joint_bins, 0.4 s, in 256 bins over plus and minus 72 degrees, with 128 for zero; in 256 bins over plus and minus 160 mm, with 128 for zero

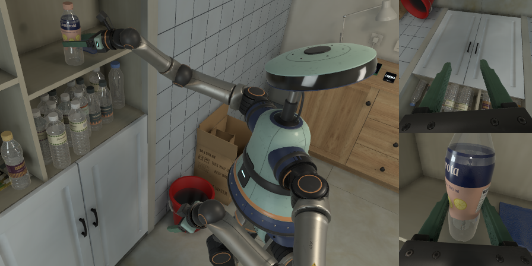R joints 93 38 -47 70 18 -76 -141, 683 -426 444, 85 -47 -23, -48 -87 0, 53. L joints 75 67 -71 129 -88 59 -158, 393 131 110, 25 -57 -78, 65 70 -29, 52. Torso joints 382. Camera 552 811 988, -22 -76 -61, -97 22 9

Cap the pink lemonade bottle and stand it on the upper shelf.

128 128 128 128 128 128 128 247 128 128 128 128 128 128 128 166 128
